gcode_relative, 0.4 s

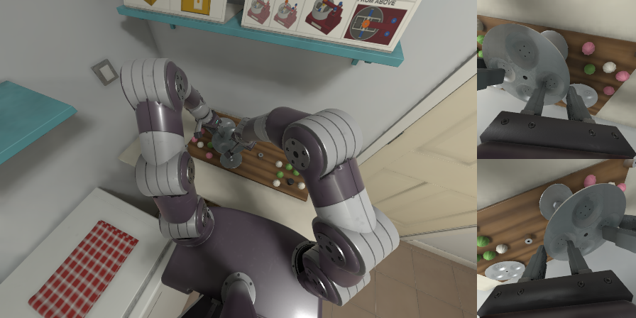R 440 140 201, 43 17 -88, 18 95 27, 41. L 468 271 199, 25 -22 -94, 17 97 -19, 41. Base. Head 18 57. Camera 9 23 768, 51 16 -84, 30 -95 0

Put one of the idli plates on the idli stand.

T1 G91 G1 X0.2 Y0.0 Z-4.2 A0.0 B0.0 C0.0 S39.2
T2 G91 G1 X0.4 Y-0.4 Z-4.3 A0.0 B0.0 C0.0 S39.7
